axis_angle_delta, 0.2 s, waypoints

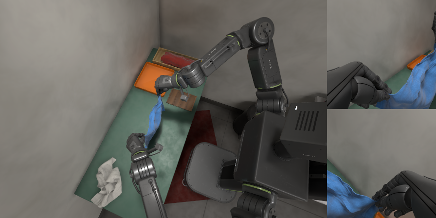R 534 -115 1126, 19 5 -98, 97 14 19, 0, tips 13 41 104, 22 43 106, 2 39 105, -11 38 102, -24 40 91. L 533 95 1090, -5 -49 -87, -96 27 -10, 0, tips 14 -37 105, 21 -40 105, 7 -41 107, -11 -39 102, -23 -40 92. Base. Camera 383 213 1783, 15 -36 -92, -93 -36 -1

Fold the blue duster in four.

right position: -3.6 -0.8 -1.2; rotation: -0.22 0.15 0.96 5.8; thumb: 0.3 2.1 -1.0; index: -0.6 -1.3 -0.6; middle: 0.2 -0.6 -0.4; ring: 0.0 0.0 0.0; little: 0.0 0.0 0.0
left position: -3.6 -0.1 1.6; rotation: 0.90 -0.44 0.01 23.5; thumb: 0.1 -2.2 -1.1; index: -0.5 1.0 -0.4; middle: -0.3 0.8 -0.5; ring: 0.0 0.0 0.0; little: 0.0 -0.1 0.0
base: 0.0 0.0 0.0
